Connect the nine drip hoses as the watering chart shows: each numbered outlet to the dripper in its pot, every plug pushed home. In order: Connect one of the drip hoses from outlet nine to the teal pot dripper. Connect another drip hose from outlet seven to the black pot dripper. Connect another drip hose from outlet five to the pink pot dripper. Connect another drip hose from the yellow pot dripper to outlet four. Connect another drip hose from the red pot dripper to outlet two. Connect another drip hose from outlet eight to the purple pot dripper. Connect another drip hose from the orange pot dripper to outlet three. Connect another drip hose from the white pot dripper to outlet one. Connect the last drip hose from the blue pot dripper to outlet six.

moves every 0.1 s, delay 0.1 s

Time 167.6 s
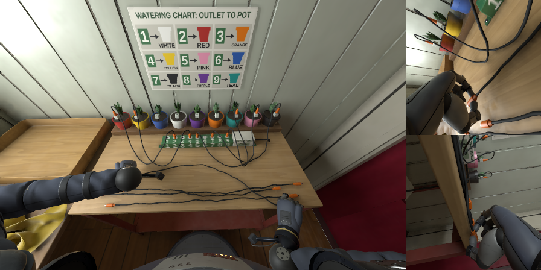C549 R587648284573560531496458591002t517534606i518558608m507544566r490542559l479541553e626596237 L417642310455588488529502404002t518465606i518442608m507455563r490458556l478458551e373581262 E500548

hold
hold
hold
R499495502499500501500t500502500i501496498m500500501r500499501l501500501e501498497 L502491503501500496500
R497489505498499502500t500505498i501493496l501500500e503496494 L505483506502499492500
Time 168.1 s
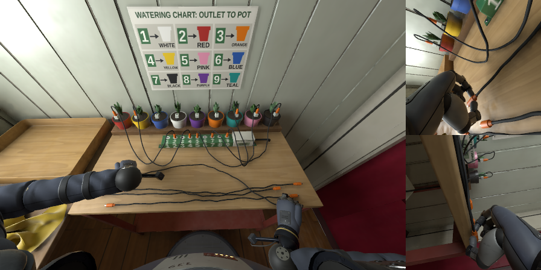C549 R587648284573561531496458591001t517534606i518559608m507543567r490542560l478540554e626597236 L417642309455588488529502404002t518465606i518442608m507455563r490458556l478458551e373581262 E500548

R493486513495497503500t501507497i502492496m500501498r500500499l501501499e503495495 L509479509503498490500
R489486523491496504500t501504499i501496498m500500497r500501497l500501498e502497502 L512479512503498489500
R485490532488496506500m500500497l500501498e500500513 L514478517504497488500
R482493539486495508500t500505498i500495497m500501497r500501498l500501498 L516478519504496487500
R480492541486494509500r500501498 L518479521504496487500
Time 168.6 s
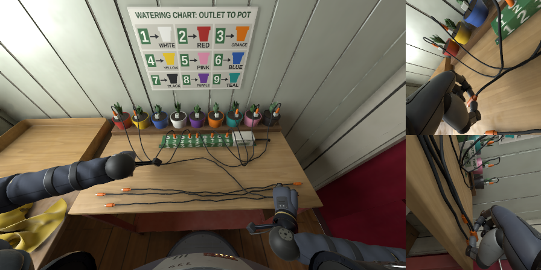C549 R582643294567569526494470595001t518534606i519557608m507544565r490542558l478541553e626595237 L423631316473596492532502405002t517465606i518442608m507455563r490458556l478458551e371576262 E500548

R477489540487494509500t500506497 L519480521505496488500e504496512
R474483537488494510500t501507497i501493497l500500499 L520480521505496488500
R472478534490493511500t501508496i501492496 L520480522505496487500
R471473529493493510500t501509496i502491495 L520481523505496487500
R471470525495493510500t501506498i501495497m500500499e488497534 L521483523506496488500
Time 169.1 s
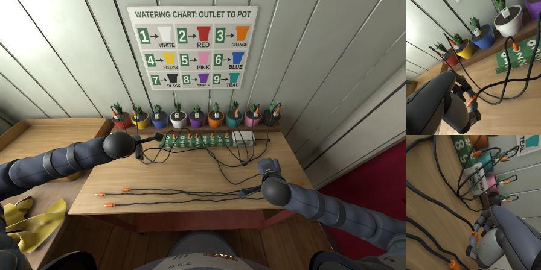C549 R568635315551585514486492599002t517534606i518557608m507545563r490543556l478542551e621599253 L435620328497600500540501408002t517465606i518442608m507455563r490458556l478458551e373575268 E500548

R471468522496493510500t501504499i501496498e489494534 L521485523506496488500
R470468521497493510500t501504498i501496497e485497531 L521485523506496488500t500496498i501505497r500499500
R468471522497493511500 L521486522506496488500
R467474523496493511500 L521488522507496488500
R465479524496492511500i500496498 L520490523507495488500
